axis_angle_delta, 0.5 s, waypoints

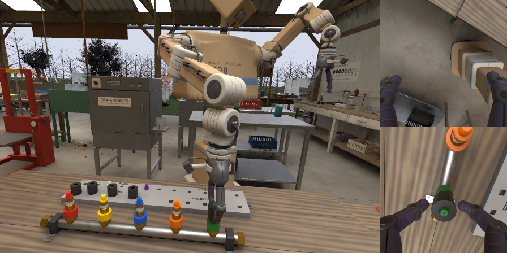R 487 -318 953, 0 0 -100, -94 35 0, 44, tips 0 -31 146, 0 30 146. L 303 361 1260, 0 0 -100, 0 -100 0, 126, tips 0 75 146, 0 -74 147. Base. Camera 848 -580 1275, -87 44 -23, 44 90 4

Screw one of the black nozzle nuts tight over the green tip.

right position: 0.0 0.0 0.0; rotation: 0.00 0.00 1.00 64.9; gripper: 4.4; thumb: 0.0 0.0 0.0; index: 0.0 0.1 0.0
left position: 0.0 0.0 0.0
base: 0.0 0.0 0.0
